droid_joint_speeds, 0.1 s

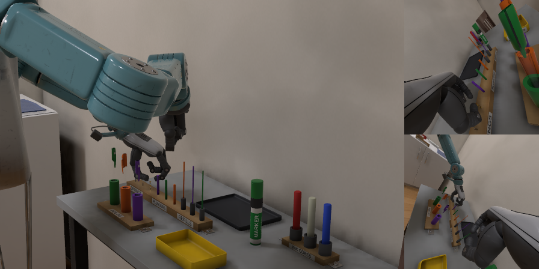R joints 42 65 -56 124 61 -47 7, 410 -195 996, 7 8 -99, 67 74 10, 4, tips 17 33 106, 18 61 108, 7 43 74. L joints 55 28 -85 71 63 -23 -2, 518 89 822, 7 -8 -99, -66 75 -10, 5, tips 17 -32 106, 18 -61 108, 6 -43 73. Torso joints 403. Base. Camera -284 -1341 1384, 54 80 -26, 83 -55 1

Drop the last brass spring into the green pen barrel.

[0.00, 0.00, 0.00, 0.00, 0.00, 0.00, 0.00, 0.96, 0.000, 0.000, 0.000, 0.000, 0.000, 0.000, 0.000, 0.000, 0.000, -0.04, -0.10, -0.06, -0.25, 0.23, 0.14, -0.26, 0.95, 0.000, 0.000, 0.000, 0.000, 0.000, 0.000, 0.000, 0.000, 0.000, 0.000, 0.000, 0.000, 0.00]
